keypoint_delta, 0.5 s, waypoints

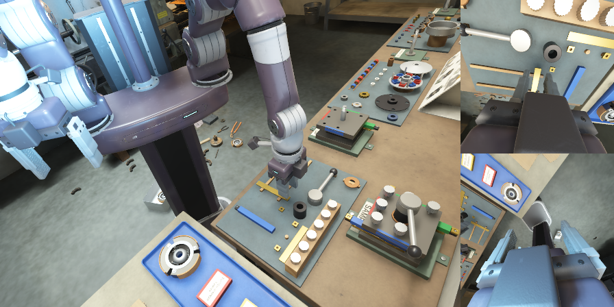R -351 284 338, 0 100 0, -99 0 -12, 94. L 64 549 444, 0 100 2, -68 1 -73, 32. Base. Camera 613, -11 67 74, 99 16 0

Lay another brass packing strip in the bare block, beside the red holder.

R500500500500500501500500501 L498506498499499497498500499 B500500500
